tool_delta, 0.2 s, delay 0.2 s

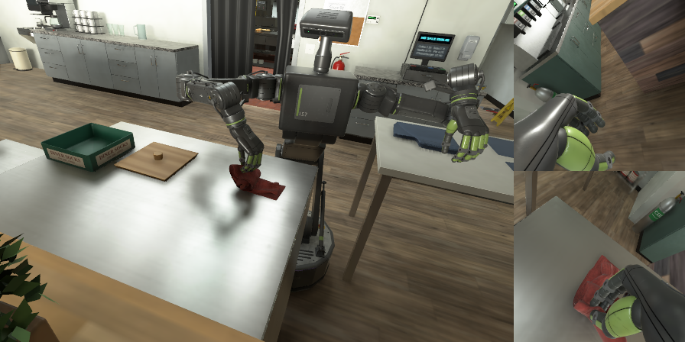R -4 433 735, -18 98 8, 91 20 -37, 2, tips 14 40 123, 21 56 125, 4 57 125, -13 51 122, -28 53 109. L 594 328 695, 1 100 0, -3 0 100, 36, tips 15 -21 125, 21 -73 125, 4 -72 125, -12 -73 121, -28 -75 109. Base. Camera 491, 4 52 85, 100 -7 0

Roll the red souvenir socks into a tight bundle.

R499537484550500500498t502500500i500498500m500497499r500499500l500500500 L500500500500500500499t500500500i500499500m500500500r500500500l500500500 B500500500
